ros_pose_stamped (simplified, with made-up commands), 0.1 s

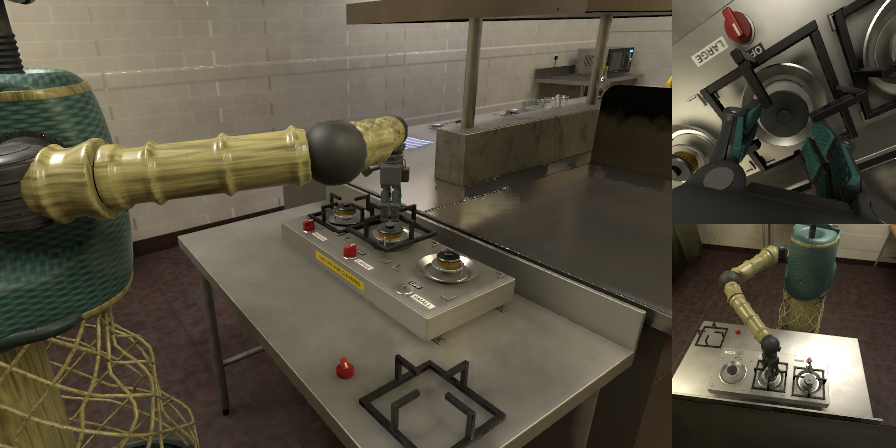R 876 43 993, 1 0 -100, 51 86 0, 63. Base. Camera 326 -1075 1475, 30 87 -38, 94 -33 -3
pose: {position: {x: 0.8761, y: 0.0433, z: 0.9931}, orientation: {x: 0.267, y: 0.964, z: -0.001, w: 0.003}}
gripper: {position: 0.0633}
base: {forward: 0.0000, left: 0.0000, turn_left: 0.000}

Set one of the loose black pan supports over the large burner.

pose: {position: {x: 0.8747, y: 0.0451, z: 0.9893}, orientation: {x: 0.267, y: 0.964, z: -0.001, w: 0.003}}
gripper: {position: 0.0516}
